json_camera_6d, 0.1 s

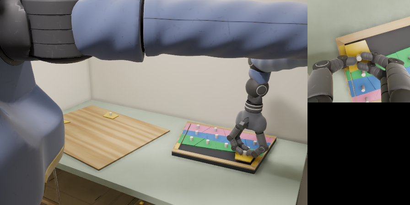R 347 192 1143, -4 93 36, -71 -28 65, 3, tips 0 -15 159, 15 14 161, -15 7 159. Base. Camera 600, 0 -94 -33
{"arm": {"position": [0.347, 0.192, 1.143], "rotation": [-0.704, 0.225, -0.674, -0.709, -0.280, 0.648], "gripper": 0.003, "thumb": [0.000, -0.015, 0.159], "index": [0.015, 0.014, 0.161], "middle": [-0.015, 0.007, 0.159]}, "base": [0.000, 0.000, 0.000]}

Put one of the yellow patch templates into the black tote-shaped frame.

{"arm": {"position": [0.346, 0.195, 1.145], "rotation": [-0.705, 0.226, -0.673, -0.708, -0.280, 0.648], "gripper": 0.000, "thumb": [0.000, -0.013, 0.157], "index": [0.015, 0.008, 0.158], "middle": [-0.015, 0.006, 0.159]}, "base": [0.000, 0.000, 0.000]}
